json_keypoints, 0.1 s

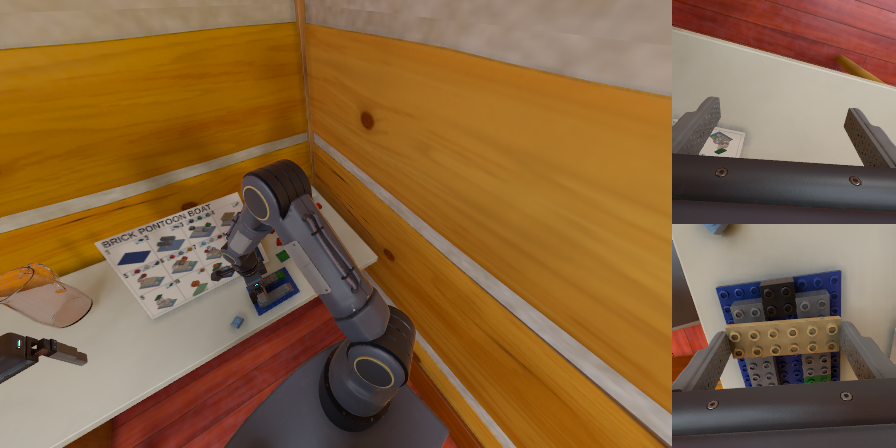R 484 -107 804, 0 0 -100, 98 -18 0, 95. L 441 300 1031, 0 0 -100, 0 100 0, 110. Base. Camera 32 -53 1523, 50 -46 -73, -68 -74 0
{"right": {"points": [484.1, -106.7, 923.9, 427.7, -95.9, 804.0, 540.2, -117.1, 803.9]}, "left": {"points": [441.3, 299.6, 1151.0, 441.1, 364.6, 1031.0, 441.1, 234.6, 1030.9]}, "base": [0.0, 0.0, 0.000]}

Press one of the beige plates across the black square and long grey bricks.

{"right": {"points": [483.8, -97.6, 911.7, 431.1, -89.9, 792.0, 535.0, -104.8, 791.4]}, "left": {"points": [441.3, 299.5, 1151.1, 441.2, 364.5, 1031.1, 441.2, 234.5, 1031.1]}, "base": [0.0, 0.2, 0.000]}
